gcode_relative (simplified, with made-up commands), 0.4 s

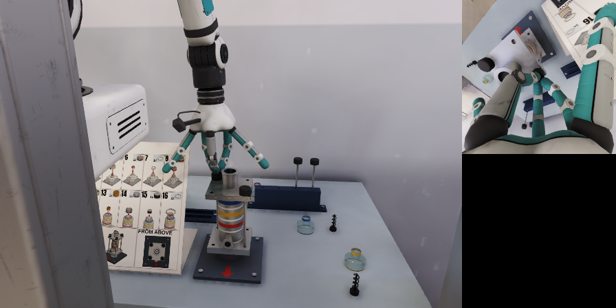R 418 -166 220, -5 -6 -100, 100 2 -5, 4, tips 0 -10 146, 108 -35 133, 7 8 146, -8 7 146, -113 -37 129. Base. Camera -326 -287 520, 94 11 -34, 11 -99 -1

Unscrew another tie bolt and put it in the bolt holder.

G91 G1 X0.4 Y0.1 Z0.1 A3.2 B1.1 C44.5 S5.1
M100 (middle) -0.6 1.0 0.1
